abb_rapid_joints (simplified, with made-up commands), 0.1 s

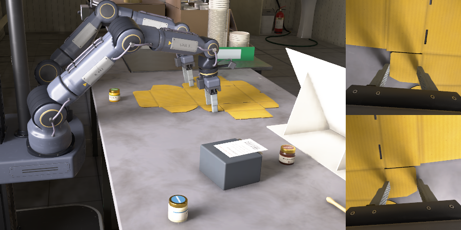R joints -12 49 2 58 -20 68 18, 639 -116 17, 17 8 -98, 0 -100 -8, 61. L joints -5 45 -2 60 -16 67 8, 640 199 16, 17 -7 -98, 0 -100 8, 62. Torso joints 327. Base. Camera 135 -1556 532, 23 91 -35, 97 -23 2
T_ROB_R: MoveAbsJ [-11.7,48.6,1.8,58.3,-20.1,67.8,18.5], v10, fine, tool0;
T_ROB_R: g_MoveTo 60.8;
T_ROB_L: MoveAbsJ [-5.4,45.0,-1.5,59.5,-16.5,67.2,8.2], v10, fine, tool0;
T_ROB_L: g_MoveTo 61.8;
Set_torso [326.6];
Set_base [0.0,0.0,0.0];

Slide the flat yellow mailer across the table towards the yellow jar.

T_ROB_R: MoveAbsJ [-11.1,50.1,2.3,55.3,-17.7,78.2,17.2], v200, fine, tool0;
T_ROB_R: g_MoveTo 59.8;
T_ROB_L: MoveAbsJ [-6.5,47.2,-1.5,56.0,-15.4,78.2,8.3], v200, fine, tool0;
T_ROB_L: g_MoveTo 60.4;
Set_base [0.1,0.0,0.0];
